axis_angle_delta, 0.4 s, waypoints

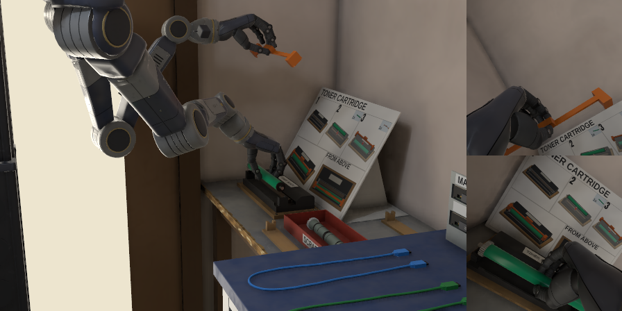R 553 209 78, 14 12 -98, 99 0 14, 19, tips 16 28 125, 22 62 126, 4 63 125, -13 63 121, -27 59 109. L 561 218 406, 76 -9 -64, -65 0 -76, 7, tips 15 -35 124, 20 -57 126, 4 -58 125, -13 -58 122, -28 -54 109. Base. Camera -38 -1297 557, 30 92 -26, 95 -32 -1

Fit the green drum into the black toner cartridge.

right position: 0.2 -0.1 -0.5; rotation: -0.95 0.15 0.28 2.6; gripper: 0.4; thumb: 0.0 1.1 -0.3; index: -0.1 -0.7 -0.2; middle: 0.0 -0.2 -0.1; ring: 0.1 0.0 0.0; little: 0.0 0.0 0.0
left position: 0.0 0.0 0.0; gripper: 0.0; thumb: 0.1 -1.8 -0.7; index: 0.0 1.4 -0.5; middle: 0.0 0.3 -0.1; ring: 0.0 0.1 0.0; little: 0.0 0.0 0.0
base: 0.0 0.0 0.0
